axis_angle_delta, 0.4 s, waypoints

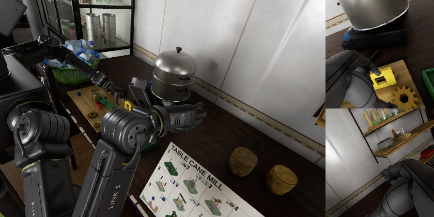R 341 -441 495, 81 48 -33, 53 -84 10, 81, tips 13 -10 103, 18 89 104, 3 90 105, -11 90 102, -24 88 86. L 558 82 114, 3 -33 -94, -100 -9 0, 38, tips 13 -4 105, 12 -73 105, 5 -37 62, -8 -34 55, -18 -33 50. Base. Camera -3 -618 752, 66 46 -59, 65 -75 14

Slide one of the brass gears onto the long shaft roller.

right position: 0.0 0.0 0.0; rotation: -0.98 -0.11 0.14 0.1; thumb: 0.0 0.0 0.0
left position: 0.0 -0.3 -2.4; gripper: 4.2; thumb: 0.0 0.2 0.0; index: 0.0 -0.4 0.0; middle: 0.0 0.1 0.1; ring: 0.0 0.0 0.0; little: 0.0 0.0 0.0
